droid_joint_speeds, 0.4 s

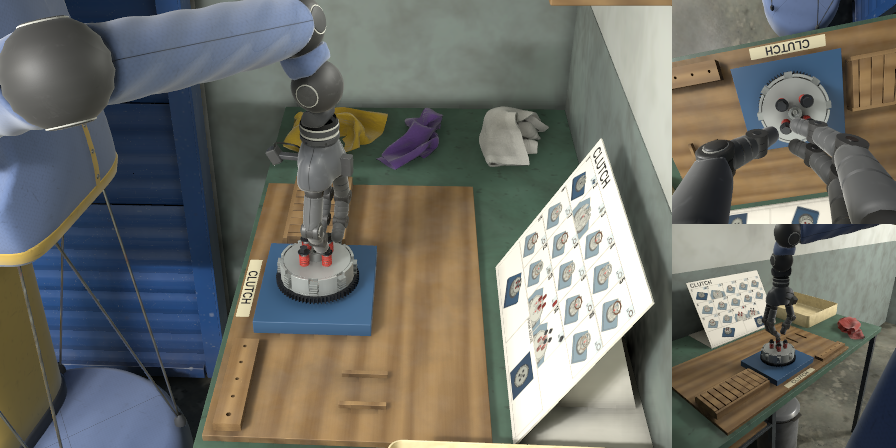R joints 120 32 -112 116 -74 20 85, 677 -118 946, 0 1 -100, 5 100 1, 13, tips 0 -18 177, 15 17 178, -15 17 178. Torso joints 553. Base. Camera 1049 -1318 1805, -23 80 -56, 96 26 -3

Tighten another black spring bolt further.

[0.08, -0.06, -0.12, -0.01, 0.13, 0.04, -1.81, 0.91, 0.000, 0.000, 0.000, 0.000, 0.000, 0.000, 0.000, 0.000, 0.000, 0.002, 0.000, 0.000, 0.000]
